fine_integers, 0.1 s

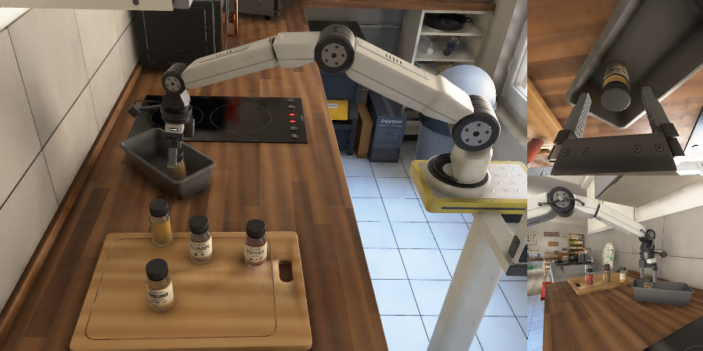R 740 -117 1004, 11 0 -99, 0 -100 0, 68. Camera 546 858 1627, -2 -82 -58, -100 0 2
74000,-11726,100389,-31352,5,-1689,6800

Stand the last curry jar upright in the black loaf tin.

73940,-10916,103988,-31328,5,-1822,6800
